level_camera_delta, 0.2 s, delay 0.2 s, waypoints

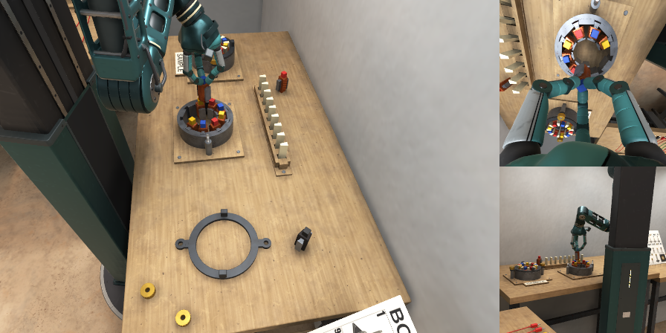R -97 501 682, 1 100 -1, -98 1 19, 9, tips 0 -13 151, 9 5 150, -12 7 151. Base. Camera 665, 4 78 62, 100 -5 0

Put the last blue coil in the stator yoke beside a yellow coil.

R468502499501483502503t499522486i479488484m527480477 B501500500
